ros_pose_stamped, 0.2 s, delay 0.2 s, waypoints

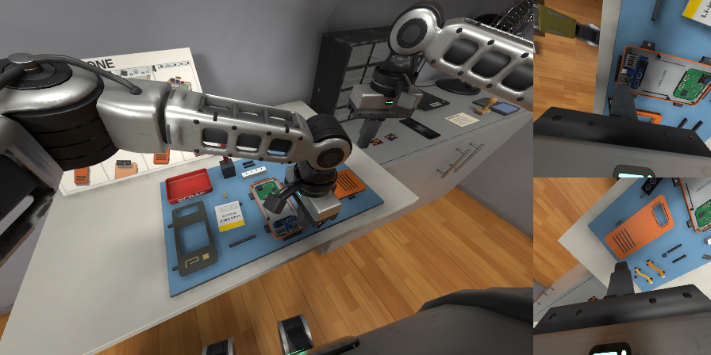R 407 -328 140, 0 0 -100, 24 97 0, 0. L 306 -152 38, 0 0 -100, 99 15 0, 0. Base. Head -15 47. Camera 117 -20 411, 65 -17 -74, -26 -97 0
right_pose: {position: {x: 0.4068, y: -0.3283, z: 0.1403}, orientation: {x: 0.121, y: 0.993, z: -0.001, w: 0.001}}
right_gripper: {position: 0.0000}
left_pose: {position: {x: 0.3060, y: -0.1522, z: 0.0384}, orientation: {x: 0.652, y: 0.758, z: -0.001, w: 0.001}}
left_gripper: {position: 0.0000}
base: {forward: 0.0000, left: 0.0000, turn_left: 0.000}
head: {pan: -0.260, tilt: 0.828}

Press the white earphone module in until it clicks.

right_pose: {position: {x: 0.4064, y: -0.3281, z: 0.1408}, orientation: {x: 0.121, y: 0.993, z: -0.001, w: 0.001}}
right_gripper: {position: 0.0002}
left_pose: {position: {x: 0.3045, y: -0.1423, z: 0.0366}, orientation: {x: 0.649, y: 0.761, z: -0.001, w: 0.001}}
base: {forward: 0.0002, left: 0.0001, turn_left: 0.000}
head: {pan: -0.262, tilt: 0.828}
